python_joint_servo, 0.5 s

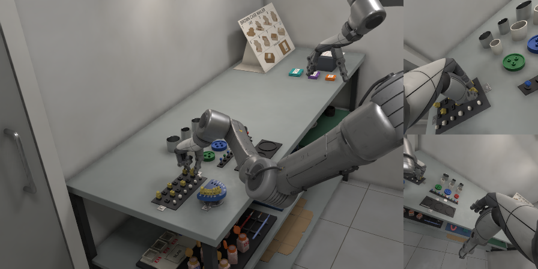R joints 57 77 -45 129 -119 80 -115, 515 -249 308, 0 0 -100, 100 0 0, 104, tips 9 -10 133, 25 112 135, 7 113 135, -11 113 131. L joints 43 10 -35 61 3 -66 54, 785 125 36, 0 0 -100, -98 -22 0, 2, tips 16 -38 135, 17 -64 136, 7 -48 74, -11 -44 65. Torso joints 860. Base. Camera -137 938 843, 64 -60 -48, -72 -69 -8
right.servo_j([0.987, 1.350, -0.781, 2.251, -2.068, 1.395, -2.011])
right.gripper.move(0.104)
right.move_thumb(0.009, -0.010, 0.133)
right.move_index(0.025, 0.112, 0.135)
right.move_middle(0.007, 0.113, 0.135)
right.move_ring(-0.011, 0.113, 0.131)
left.servo_j([0.744, 0.172, -0.605, 1.062, 0.051, -1.160, 0.951])
left.gripper.move(0.002)
left.move_thumb(0.016, -0.038, 0.135)
left.move_index(0.017, -0.064, 0.136)
left.move_middle(0.007, -0.048, 0.074)
left.move_ring(-0.011, -0.044, 0.065)
torso.move(0.860)
base.move(0.000, 0.000, 0.000)

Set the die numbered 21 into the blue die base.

right.servo_j([0.985, 1.350, -0.782, 2.253, -2.071, 1.394, -2.009])
left.servo_j([0.694, 0.235, -0.615, 1.365, 0.033, -1.452, 1.076])
left.gripper.move(0.000)
left.move_thumb(0.017, -0.048, 0.132)
left.move_index(0.018, -0.055, 0.133)
left.move_middle(0.007, -0.048, 0.070)
left.move_ring(-0.011, -0.045, 0.062)
torso.move(0.861)
